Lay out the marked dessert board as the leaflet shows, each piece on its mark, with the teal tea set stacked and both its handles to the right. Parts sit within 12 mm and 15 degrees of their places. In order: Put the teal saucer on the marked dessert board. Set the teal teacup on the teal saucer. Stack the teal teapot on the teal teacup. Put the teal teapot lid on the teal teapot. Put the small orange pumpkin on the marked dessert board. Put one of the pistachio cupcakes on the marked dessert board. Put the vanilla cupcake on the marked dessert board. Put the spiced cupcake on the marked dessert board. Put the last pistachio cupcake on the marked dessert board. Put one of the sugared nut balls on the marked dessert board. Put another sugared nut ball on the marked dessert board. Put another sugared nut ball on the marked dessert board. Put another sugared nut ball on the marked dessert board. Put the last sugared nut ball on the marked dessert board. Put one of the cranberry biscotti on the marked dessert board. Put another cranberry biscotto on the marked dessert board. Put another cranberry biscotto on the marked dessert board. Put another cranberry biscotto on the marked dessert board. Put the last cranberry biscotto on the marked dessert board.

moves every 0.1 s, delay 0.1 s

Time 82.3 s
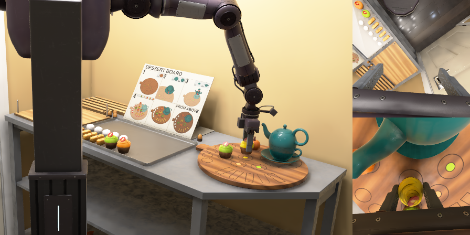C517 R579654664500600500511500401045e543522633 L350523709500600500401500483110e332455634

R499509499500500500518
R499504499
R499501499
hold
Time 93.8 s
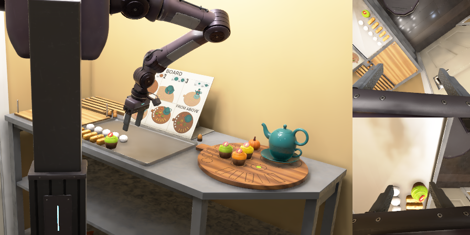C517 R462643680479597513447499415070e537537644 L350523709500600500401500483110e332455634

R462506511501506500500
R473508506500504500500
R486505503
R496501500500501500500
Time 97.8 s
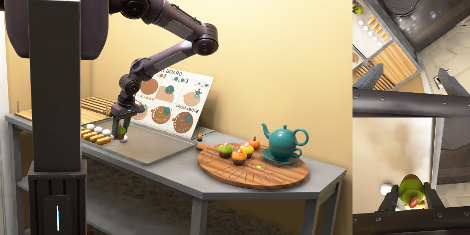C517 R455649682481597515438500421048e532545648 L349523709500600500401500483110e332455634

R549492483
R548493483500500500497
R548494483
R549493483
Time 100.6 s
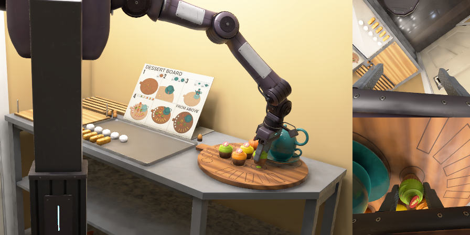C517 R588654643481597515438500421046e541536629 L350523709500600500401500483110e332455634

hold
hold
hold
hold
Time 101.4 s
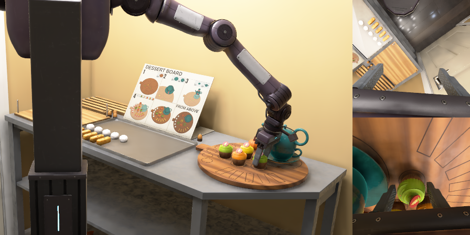C517 R589657643481597515438500421060e540541627 L350523709500600500401500483110e332455634

hold
hold
R498499499
hold
R498498499
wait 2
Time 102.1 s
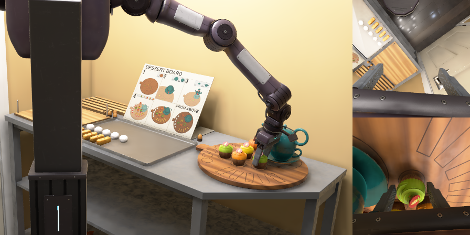C517 R588657643481597515438500421060e540541628 L350523709500600500401500483110e332455634

R499485500
R499471501
R495467502500500499500
R486470502e509443491
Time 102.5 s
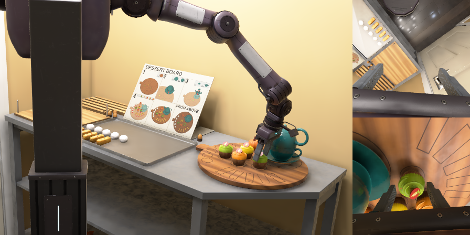C517 R589651643481597516438501421060e542531630 L350522709500600500401500483110e332455634

R479471504499500500500e505448485 Le500499503
R469479512
R459489519498500499492
R453496524498500498500
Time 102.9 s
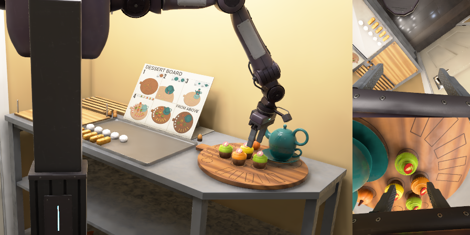C517 R580640646482597515438501421060e545509626 L350523709500600500401500483110e331455635

R453501523498500498500
R453503522498500498500
R454503521498500498500
R453503521
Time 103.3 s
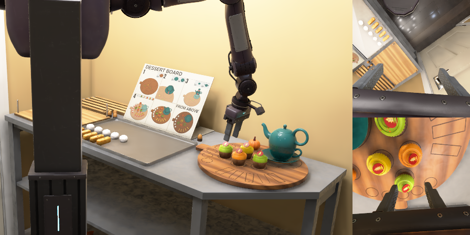C517 R559640656485598512438500421052e544502624 L350523709500600500401500483110e332455635

R452503521499500499500
R453503521498500498500
R453503522498500498500
R453504522498500498500
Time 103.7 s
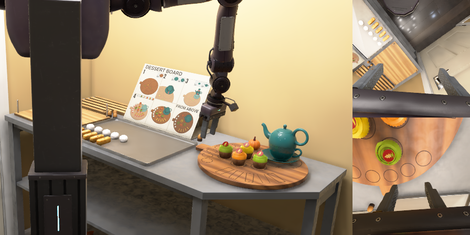C517 R538642665488599509438500421052e544504626 L350522709500600500401500483110e331454634

R453503522499500498500
R453503522499500498500
R453503521498500498500
R453503521498500498500
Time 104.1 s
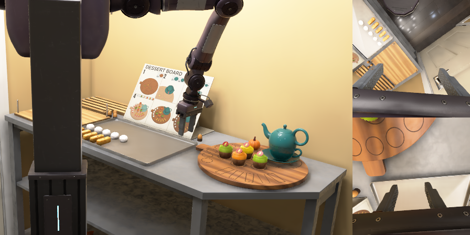C517 R517643675491599507438500421052e544513630 L350523709500600500401500483110e332454634

R453503521499500498500
R453503522499500498500
R453503521498500498500
R453503521498500498500
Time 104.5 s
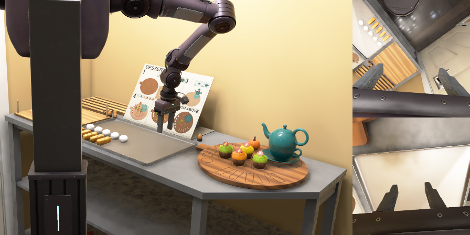C517 R496645685494600505438500421052e541528640 L350523709500600500401500483110e332454634

R453503522499500498500
R453503521499500498500
R454503521498500498500
R455506521498500498500e463526535
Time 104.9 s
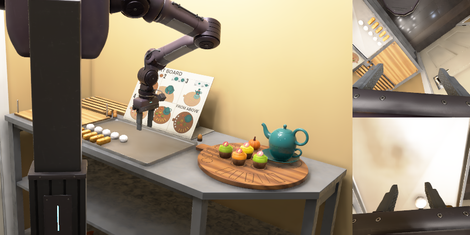C517 R475647694497600502438500421052e530544652 L350523709500600500401500483110e332454634

R457509519499500498500
R468513514
R480515508500500499500
R491510502
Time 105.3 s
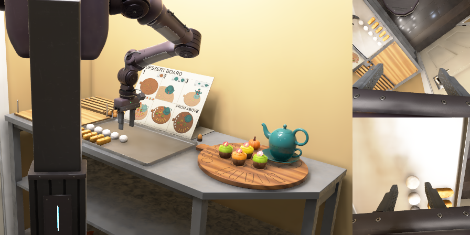C517 R456651703500600500438500421052e514554664 L349523709500600500401500483110e332455634

hold
hold
hold
R500500500
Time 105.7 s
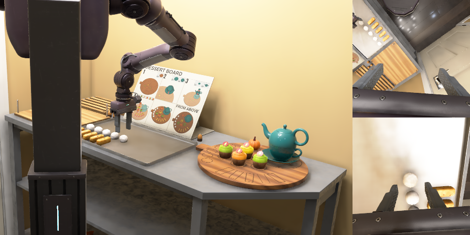C517 R454654704500600500438500421052e512556665 L349522709500600500401500483110e332455634

hold
R499505499
R500514499
R501519499
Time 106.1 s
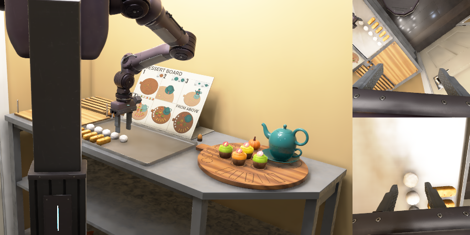C517 R454655704500600500438500421052e511556665 L349523709500600500401500483110e332455634

R500518499
R500515499500500500479
R500510499
R499506499
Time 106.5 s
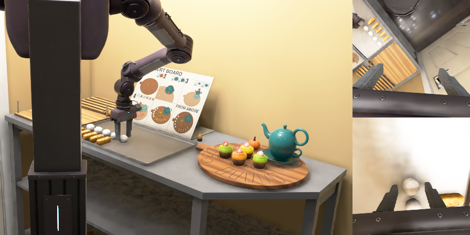C517 R455663704500600500438500421052e508559665 L349523709500600500401500483110e332455634

hold
R500501499
R500500499
hold
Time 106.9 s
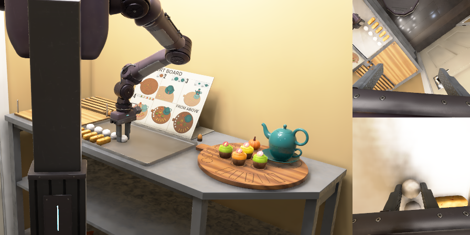C517 R454665704500600500438500421036e508560665 L349523709500600500401500483110e332455634

hold
R500500499500500500494
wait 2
R502487498
R508474497
R523473493
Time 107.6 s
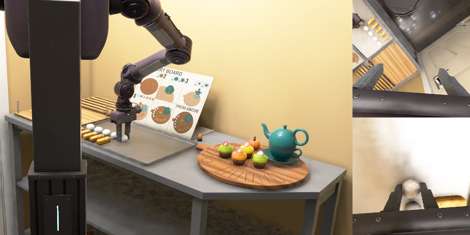C517 R454665704500600500438500421035e509559664 L349523709500600500401500483110e332455634

R539478487
R548486483
R551493483
R551497484e526477480
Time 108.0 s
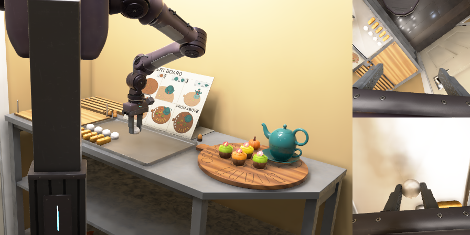C517 R470654699500600500438500422035e523551658 L349523709500600500401500483110e332455634

R550497485e523475481
R550497484
R550498483
R550497483
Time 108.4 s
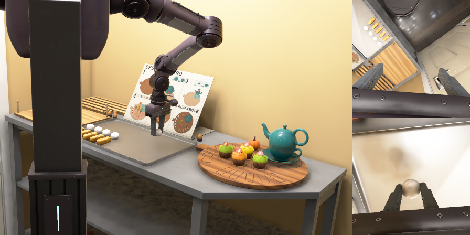C517 R491653694500600500438500421035e534539648 L350522709500600500401500483110e332455634

R551497483
R551497484
R551497484
R550498484
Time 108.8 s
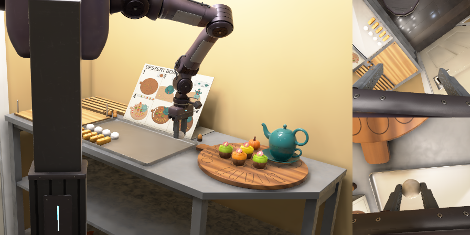C517 R517652687500600500438500421035e541529639 L350522709500600500401500483110e332455634

R549500483
R547504484
R542508487
R527514490
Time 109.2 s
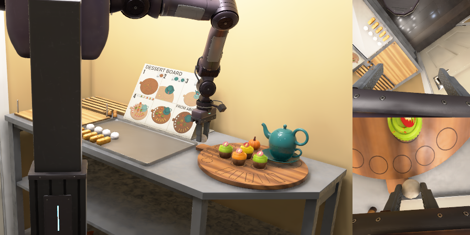C517 R539653681500600500438500421035e543523635 L350523709500600500401500483110e332455634

R512517494
R504514498
R500509499500500500511
R499504499
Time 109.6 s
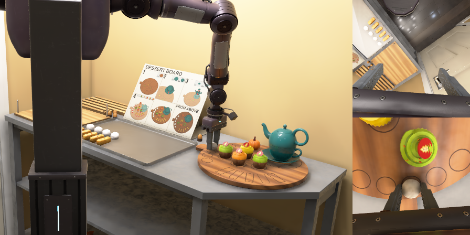C517 R547659678500600500438500421035e542527636 L350523709500600500401500483110e332455634

hold
hold
hold
hold
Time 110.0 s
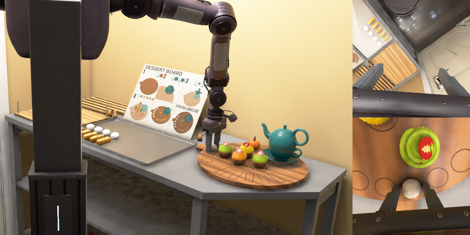C517 R547661678500600500438500421046e542528636 L350523709500600500401500483110e332455634

hold
hold
R496487500
R491477502500501500500
R476480507501504501500
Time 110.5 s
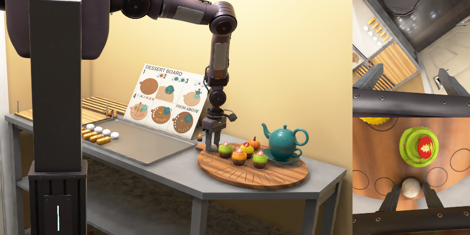C517 R547659679500600500438500421046e542527636 L350523709500600500401500483110e332455634

R459489513502506502506
R452495515502507502500
R450497517502507502500
R451498516503507502500
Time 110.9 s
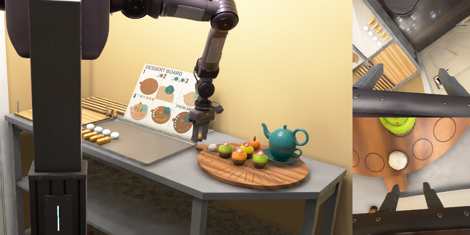C517 R531653683497600502432500427046e542525636 L350522709500600500401500483110e332455634

R451499516503507503500
R452499515502507503500
R451498516503507502500e492516515
R451498516503507502500
